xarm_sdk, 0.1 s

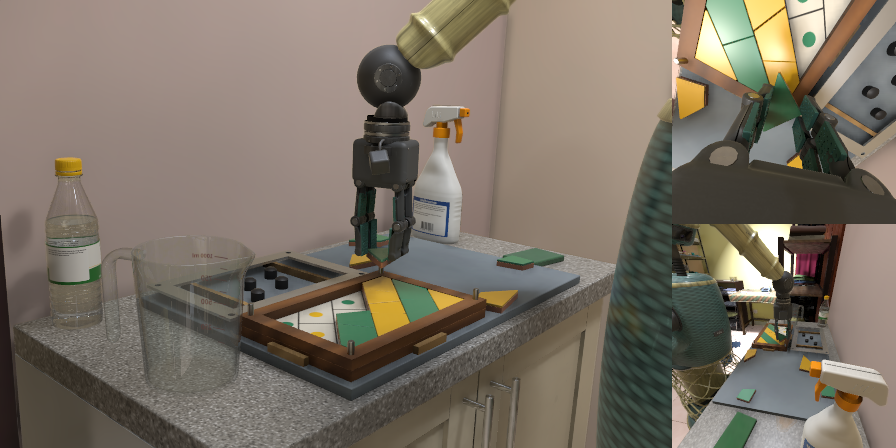R 555 79 95, -1 0 -100, 87 49 -1, 37. Camera -199 655 339, 81 -54 -23, -54 -84 3
arm.set_servo_cartesian([554.6, 79.4, 94.5, -179.6, -0.1, 119.3])
arm.set_gripper_position(283)

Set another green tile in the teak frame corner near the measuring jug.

arm.set_servo_cartesian([537.3, 131.7, 94.4, -180.1, -0.7, 126.3])
arm.set_gripper_position(210)
